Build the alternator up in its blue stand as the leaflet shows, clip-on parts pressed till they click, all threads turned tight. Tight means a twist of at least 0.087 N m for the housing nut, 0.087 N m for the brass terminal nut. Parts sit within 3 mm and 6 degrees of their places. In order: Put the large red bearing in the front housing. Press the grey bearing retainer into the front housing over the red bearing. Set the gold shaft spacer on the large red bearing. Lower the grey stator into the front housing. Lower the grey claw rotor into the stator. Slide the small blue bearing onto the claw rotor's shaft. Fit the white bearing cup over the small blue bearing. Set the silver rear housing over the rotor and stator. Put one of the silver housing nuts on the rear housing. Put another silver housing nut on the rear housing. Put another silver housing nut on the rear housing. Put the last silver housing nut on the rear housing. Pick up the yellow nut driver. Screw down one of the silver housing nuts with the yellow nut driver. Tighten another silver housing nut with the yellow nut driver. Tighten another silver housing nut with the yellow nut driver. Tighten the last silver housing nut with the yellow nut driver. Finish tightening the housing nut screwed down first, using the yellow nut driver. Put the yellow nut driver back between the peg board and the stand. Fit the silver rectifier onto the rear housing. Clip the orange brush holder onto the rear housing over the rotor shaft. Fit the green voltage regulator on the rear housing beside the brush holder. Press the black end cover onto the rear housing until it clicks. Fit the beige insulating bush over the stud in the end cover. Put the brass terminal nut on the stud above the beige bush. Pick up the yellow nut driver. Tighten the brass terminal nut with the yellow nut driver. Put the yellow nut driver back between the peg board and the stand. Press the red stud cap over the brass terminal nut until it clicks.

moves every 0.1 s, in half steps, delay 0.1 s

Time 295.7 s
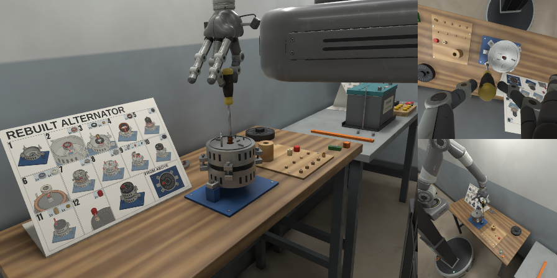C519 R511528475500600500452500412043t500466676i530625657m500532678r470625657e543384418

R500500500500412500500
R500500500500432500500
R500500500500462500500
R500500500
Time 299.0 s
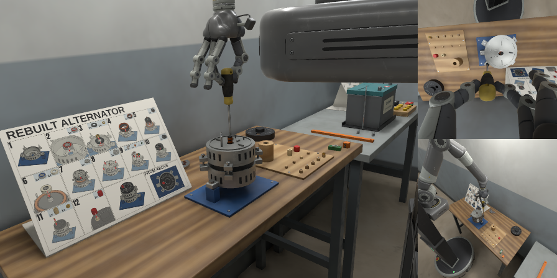C519 R511528475500600500423500437025t500475675i530595676m500523677r470595676e541384418

R500496500500500500500
R500490500
R500478500
R501466497
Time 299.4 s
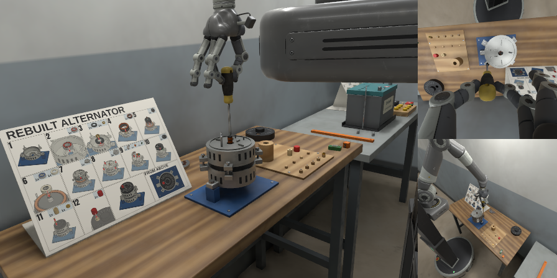C519 R511526475500600500423500437025t500475675i530595676m500523677r470595676e542383417

R499454492500498500500
R498448482500496500500
R496450468499494498500
R495456451499492498500
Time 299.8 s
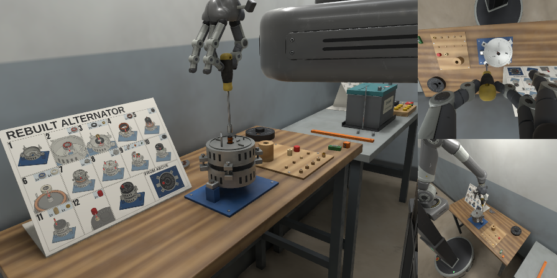C519 R511516472500600500424500435025t500475675i530595676m500523677r470595676e544379410

R492462435500488500500
R490468425498486501500
R491472421497486499500
R491474421497486499500
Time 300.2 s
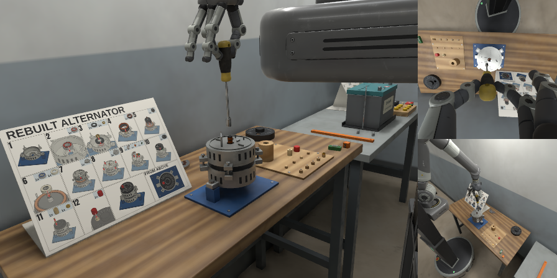C519 R510508457500600500430500428025t500475675i530595676m500523677r470595676e546373396

R490478423498486501500
R491484427498488501500
R494502443497490499500
R495522459497492499500
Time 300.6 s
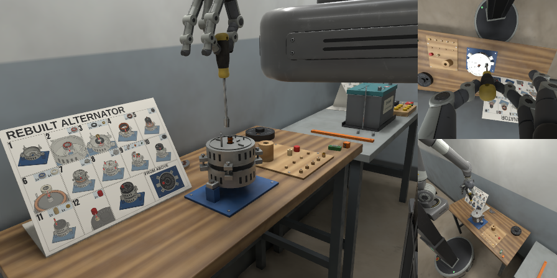C519 R508504441500600500438500421025t500475675i530595676m500523677r470595676e549370380

R495540478
R499548490500498500500
R501544496
R499534498
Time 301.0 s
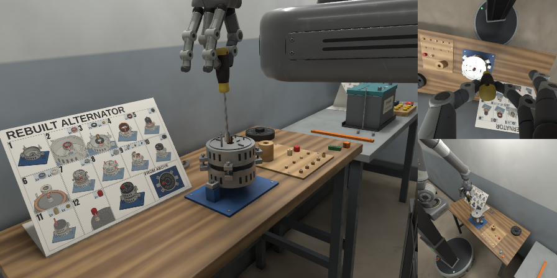C519 R507514436501600500441500419025t500475675i530595676m500523677r470595676e547371385

R500520500
R500510500
hold
R500500500
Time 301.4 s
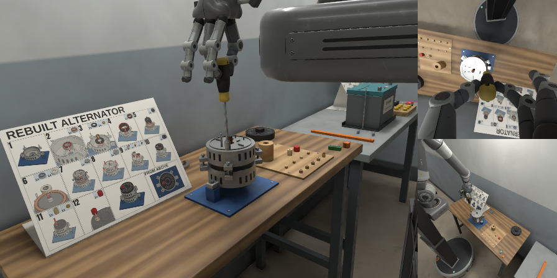C519 R507518436501600500441500420025t500475675i530595676m500523677r470595676e546371388

hold
hold
hold
R491506484506512498500
R479514469513524494500
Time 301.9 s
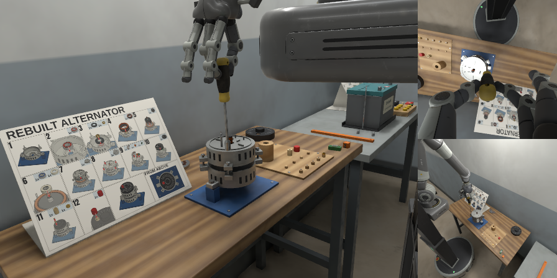C519 R506518435501600501437502422025t500475675i530595676m500523677r470595676e545371387

R473518462517522488500
R471524463518510486500
R472528467518502486500
R476526470517500488500
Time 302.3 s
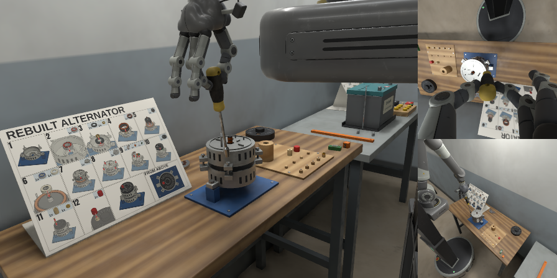C519 R501523428510599513431516429025t500475675i530595676m500523677r470595676e540372387

R480522477514500491500
R490516489
R499510498
R505504503
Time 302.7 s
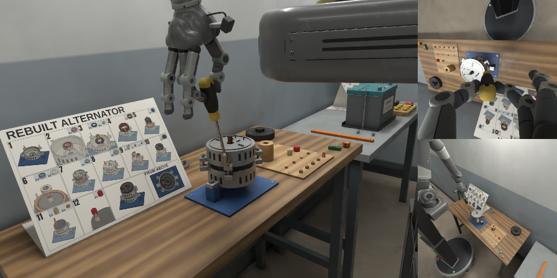C519 R498527424516597521432526431025t500475675i530595676m500523677r470595676e532374389

R506500504
R506500504
R508500510498500501500
R514498518493500504500
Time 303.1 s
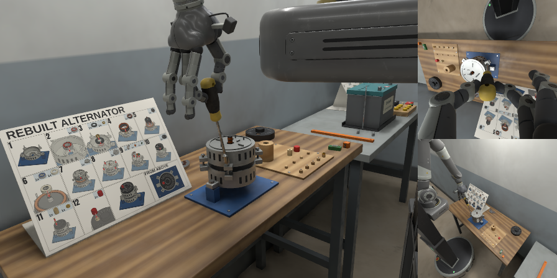C519 R499527426515597520432525431025t500475675i530595676m500523677r470595676e532374390

R523496524488500508500
R529496532483500512500
R529498537482500514500
R528500535482500514500
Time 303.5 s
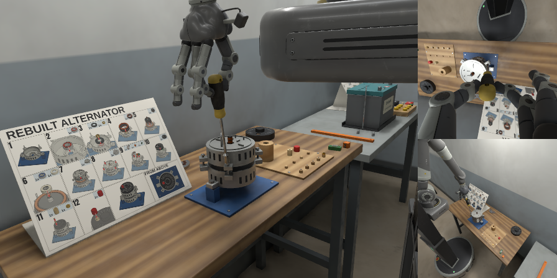C519 R503526431508599510431512429025t500475675i530595676m500523676r470595676e538373391

R524502528485500513500
R516504518490502509500
R508504510493500504500
hold
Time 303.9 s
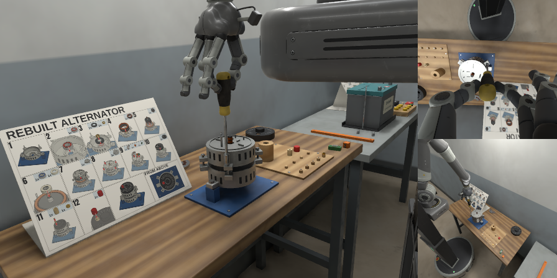C519 R508526436499600500430499429025t500475675i530595676m500523677r470595676e544374396

R501504502500500500500
hold
hold
R500502500
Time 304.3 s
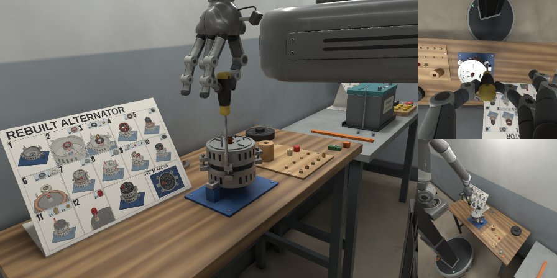C519 R508526436498600499430498428025t500475675i530595676m500523677r470595676e545374397

R500496500
R499488498
R499478498
R499470498
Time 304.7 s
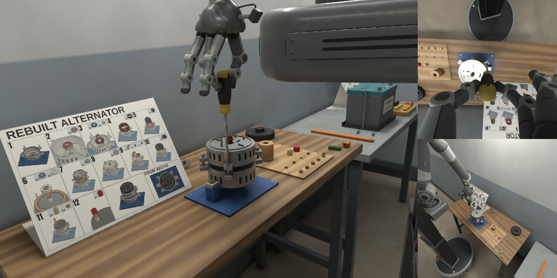C519 R508524436498600499430498428025t500475675i530595676m500523677r470595676e545373395

R500470500
R500476500
R500484500
hold
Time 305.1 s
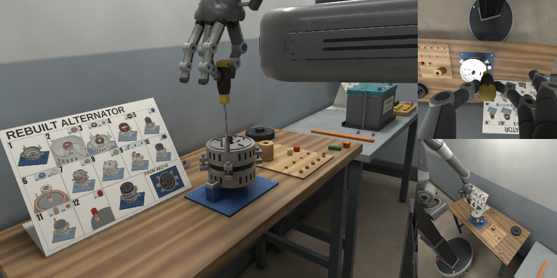C519 R508518436498600499430498428025t500475675i530595676m500523677r470595676e547372389

R500498500
hold
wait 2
R486508483508502493500
R472516467517504486500
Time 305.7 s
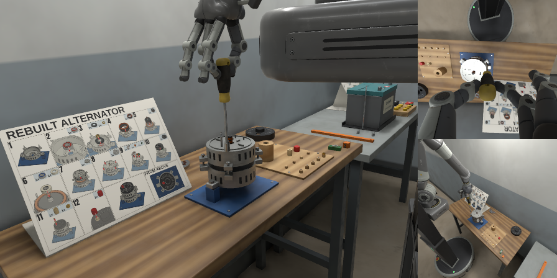C519 R507518436499600500430499429025t500475675i530595676m500523677r470595676e547371388

R468522460520504483500
R469526462520502483500
R472526467518500486500
R475526475517500488500
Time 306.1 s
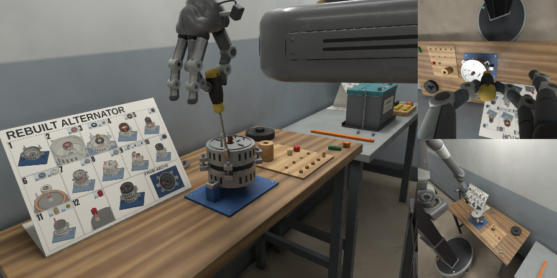C519 R500524427513598516430521432025t500475675i530595676m500523677r470595676e537373389

R484520482510500492500
R493512492503500497500
R502506499
R506502504
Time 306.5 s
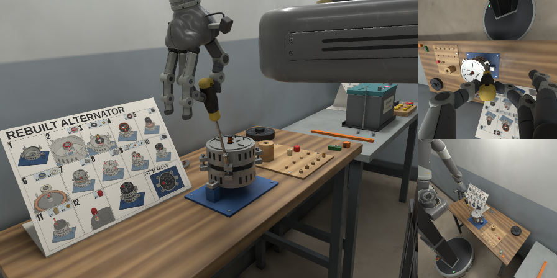C519 R498527424517596521431526433025t500475675i530595676m500523677r470595676e532375391

R506500506
R506500504
R510498511497500503500
R517494520492500507500
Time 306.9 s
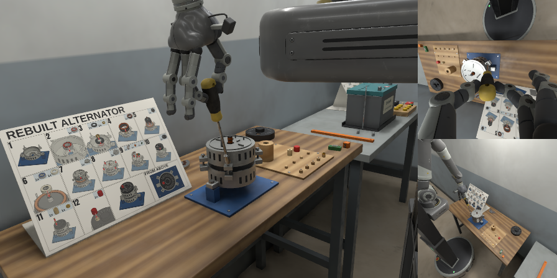C519 R499528426516597520431525432025t500475675i530595676m500523677r470595676e532375392

R524494528485500511500
R529494532482500514500
R528494535484500516500
R527496531486500515500
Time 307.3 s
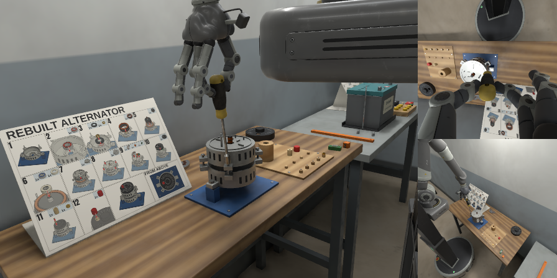C519 R504526432507599508429510430025t500475675i530595676m500523677r470595676e540374394

R520500523487500511500
R511500513492500507500
R504500507497500503500
hold
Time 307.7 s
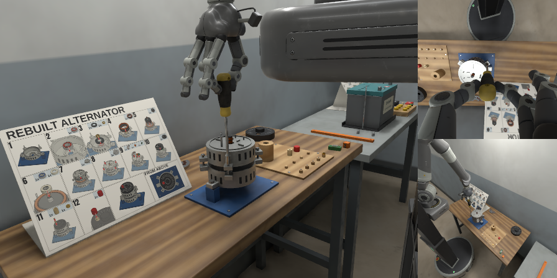C519 R508526436498600500429499430025t500475675i530595676m500523677r470595676e546374398

hold
hold
R500500500
R497504499501500497500
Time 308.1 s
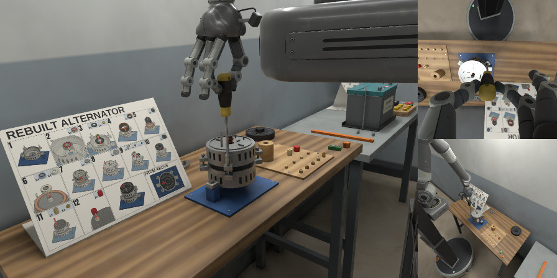C519 R508526436499600500429499430025t500475675i530595676m500523677r470595676e546374398

R497510499501506497500
R498508501501528497500
R500502500499554498500
R502500499500578500500
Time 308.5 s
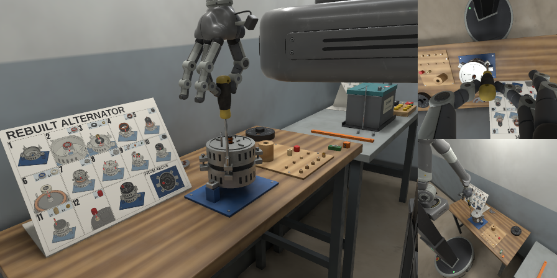C519 R507528436500600500419500442025t500475675i530595676m500523677r470595676e544375399

R502500499502594499500t500531486i500499500m500453473
R500500500502600499500
R500500500500600500500
R500500500500600500500
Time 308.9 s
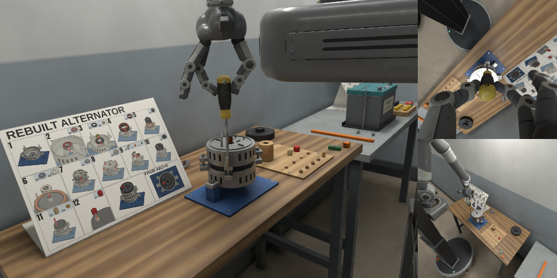C519 R507528436500600500401500511025t500475675i530594676m500523677r470595676e541374397

R500500500500598500500
R500500500500598500500
R500500500500600500500
R500500500500600500500
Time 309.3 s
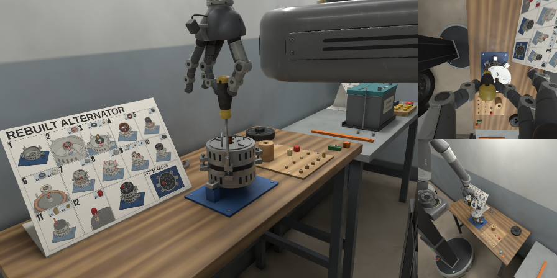C519 R507528436500600500437500577025t500475675i530594676m500523677r470595676e539374395

R500500500500598500500
R500500500500598500500
R500500500500600500500
R499500498500600500500
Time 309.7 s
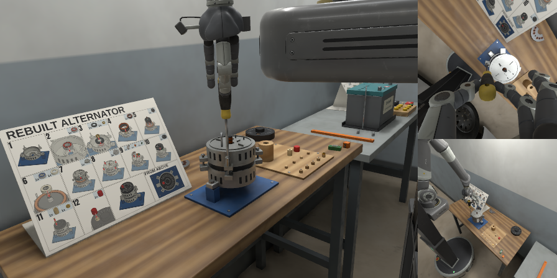C519 R507528436500600500509500600025t500475675i530594676m500523677r470595676e536374393

R499500498500600500500
R500500500500598500500
R500500500500598500500
R500500500500600500500
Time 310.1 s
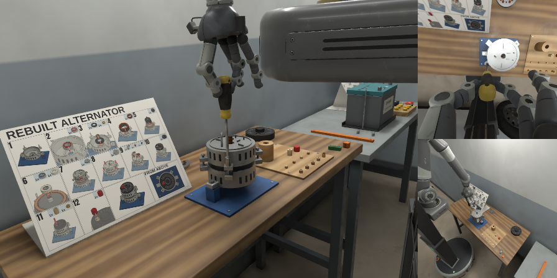C519 R507528436500600500577500564025t500475675i530594676m500523677r470595676e533374391

R500500500500600500500e491500497
R500500500500598500500
R500500500500598500500
R499500498500600500500
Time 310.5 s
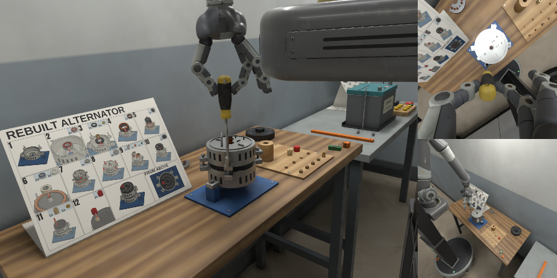C519 R508528436500600500600500492025t500475675i530594676m500523677r470595676e530375390

R500500500502600499500
R500500500502600499500
R500500500501596502500
R500500500500584500500
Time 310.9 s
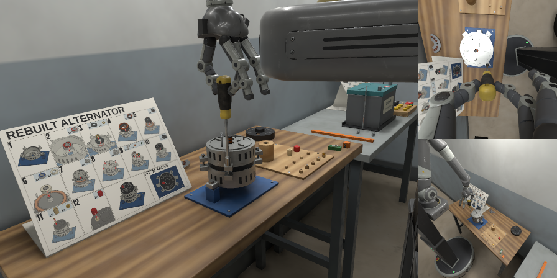C519 R507528436500600500558500418025t500475675i530594676m500523677r470595676e525375386

R500500500500566500500e471506482
R498500501502536499500
R498500501502510499500
hold
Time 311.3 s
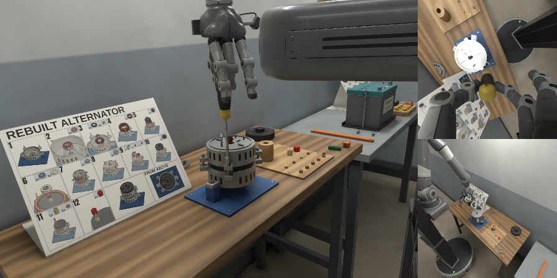C519 R507528436500600500529500404025t500475675i530594676m500523677r470595676e521376383

hold
R500500500500498500500t500524491m500463482
R500500500500496500500t500508498m500486496e494502496
R500500500500496500500t500499500m500501500e491504492
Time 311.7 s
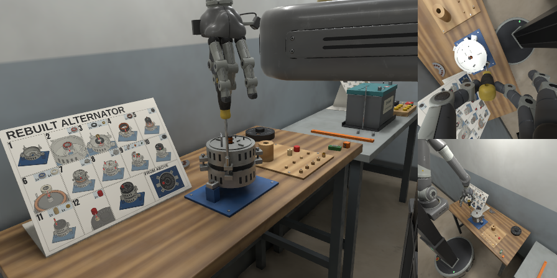C519 R507528436500600500530500405025t500474675i530594676m500523677r470595676e521376383

R500500500500490500500t500498500m500502500e494502496
R500502500500466500500t500497500m500503500e505498503
R500502500500440500500t500496500m500503500
R502500499501416502500t500494500i500514493m500506500r500514493
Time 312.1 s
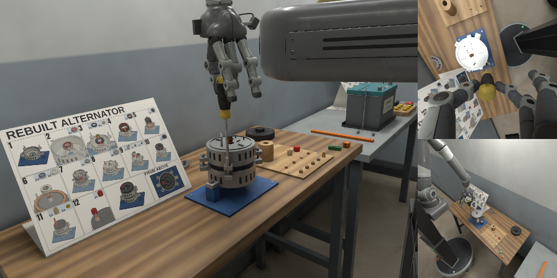C519 R507528436500600500548500412032t500471675i530594676m500526677r470595676e521376383

R500500500501400502500i500520489m500505501r500520489
R500500500500394500500
R500500500500394500500i500515490r500515490
R500498500500396500500i500512491m500501500r500512491
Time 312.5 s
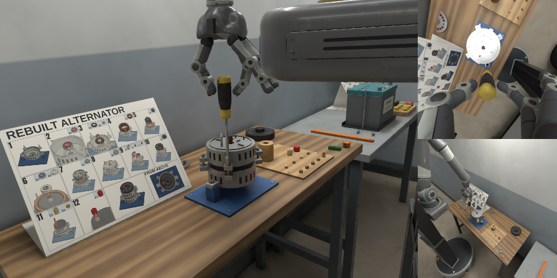C519 R507528436500600500596500471042t500466675i530612666m500531678r470613666e526375386

R500498500500394500500i500510492r500509493
R500500500500394500500r500505495
R500500500498396501500
R500500500498394501500
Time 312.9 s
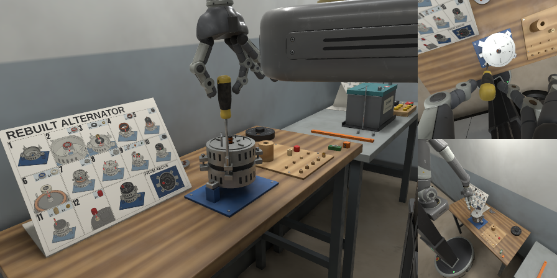C519 R507528436500600500580500560043t500466675i530624658m500532678r470623658e531375390

R500500500500394500500i500501499
R500500500500396500500
R500500500500396500500r500501500
R500500500500394500500
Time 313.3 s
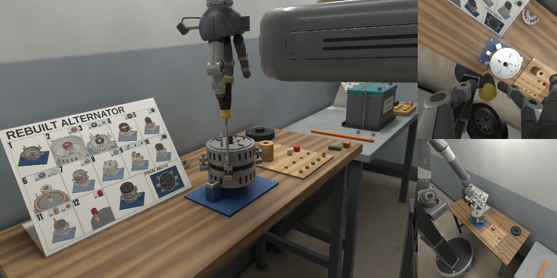C519 R507528436500600500520500598043t500466675i530624657m500532678r470624657e533374391

R502500499500394500500
R500500500500396500500
R500500500498396501500
R500500500498394501500
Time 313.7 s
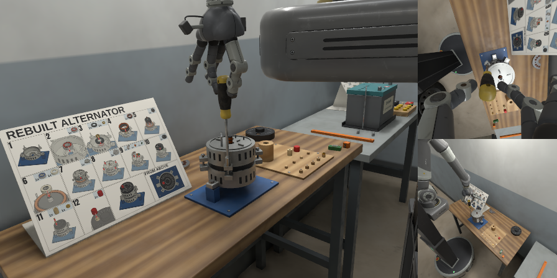C519 R507528436500600500433500574043t500466675i530625657m500532678r470625657e537374394

R501500502500394500500
R500500500500396500500
R500500500500394500500
R500500500500394500500
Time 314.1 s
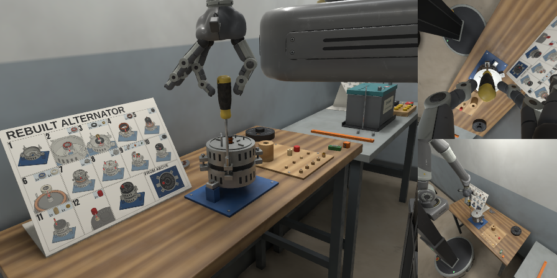C519 R507528436500600500401500511043t500466675i530625657m500532678r470625657e539374395

R500500500500396500500
R500500500500396500500
R500500500500394500500
R501500502500394500500
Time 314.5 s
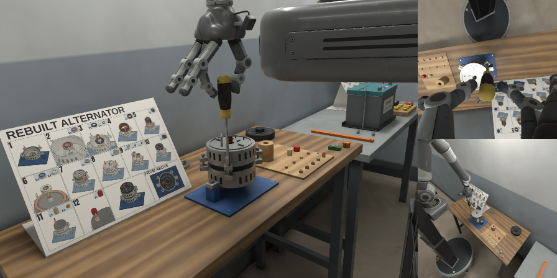C519 R507528436500600500425500434043t500466675i530625657m500532678r470625657e542374397

R501500502500396500500
R500500500500396500500
R502500499500398500500e522502516
R500500500500410500500
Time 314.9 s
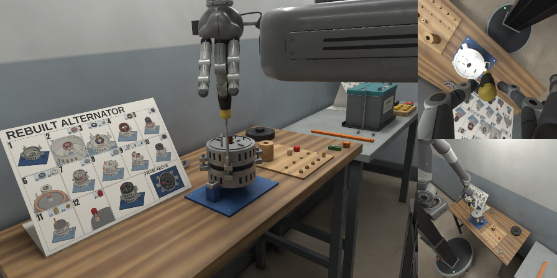C519 R507528436500600500507500400043t500466675i530625657m500532678r470625657e546375401

R500500500500430500500
R500500500500462500500
R499498498500488500500
hold
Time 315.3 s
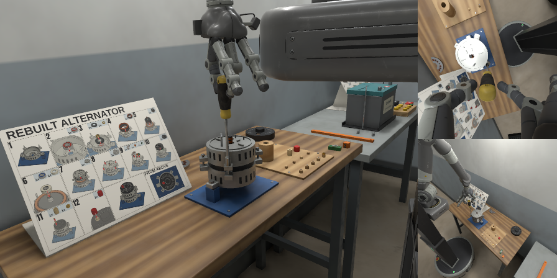C519 R507528436500600500540500409043t500466675i530625657m500532678r470625657e548375402

R500500500500502500500
hold
Rt500503500m500496500
R500498500500502500500t500511500m500488500
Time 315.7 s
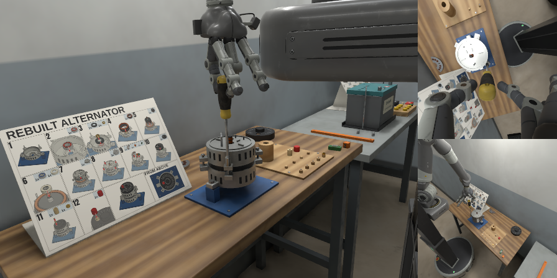C519 R507528436500600500540500408043t500466675i530625657m500532678r470625657e548375402

hold
R500498500500504500500t500502500m500496499
R500500500500510500500t500512496i500496504m500481492r500497502
R500500500500532500500t500524490i500493506m500463481r500494505
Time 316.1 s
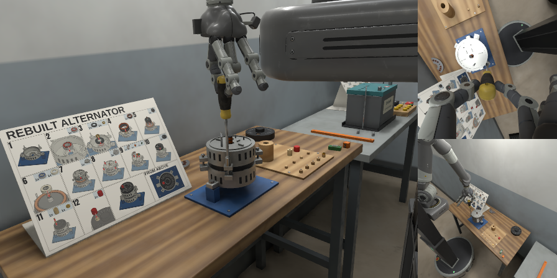C519 R507528436500600500537500407029t500472676i530625657m500525678r470625657e548375402

R500500500500558500500t500532485i500493506m500454474r500492506
R500498500500582500500i500492506r500492506
R500498500500596500500t500532485i500492506m500454474r500492506
R500498500500600500500t500531486i500492506r500492505
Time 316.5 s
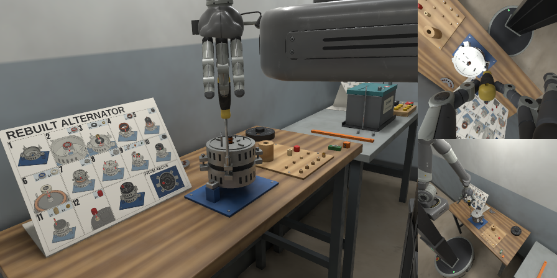C519 R507528436500600500487500401025t500474675i530616664m500523677r470616664e546375401

R500498500500602500500i500492505r500492505
R500498500500602500500i500492505r500492505
R500498500500602500500i500492505r500492505
R500498500500600500500i500492505r500492505
